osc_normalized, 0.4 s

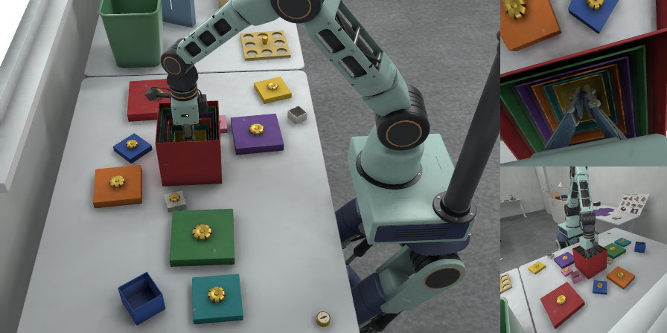R 495 -163 856, -1 0 -100, 2 -100 0, 5. Base. Camera 390 899 1857, -3 -70 -71, -100 5 0

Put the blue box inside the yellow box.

[0.001, 0.013, 0.251, 0.000, 0.000, 0.000, 0.89, 0.000, 0.000, 0.000]
